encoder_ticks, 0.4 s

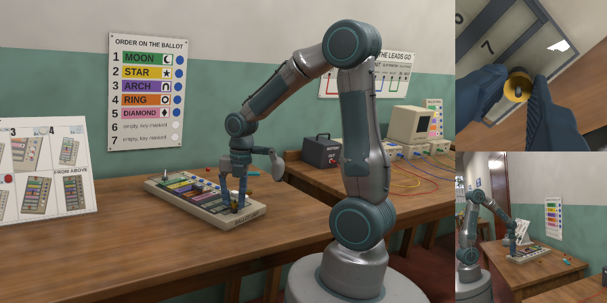R joints -25 9 127 -2 47 -118, 372 154 64, -5 -6 -100, -57 -82 8, 25. Torso joints 37. Base. Camera -601 685 551, 86 -42 -28, -41 -91 10
1759,2153,3496,2023,2588,702,25,37,0,0,2048

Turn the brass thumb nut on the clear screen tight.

1772,2150,3501,2088,2583,1255,0,37,0,0,2048
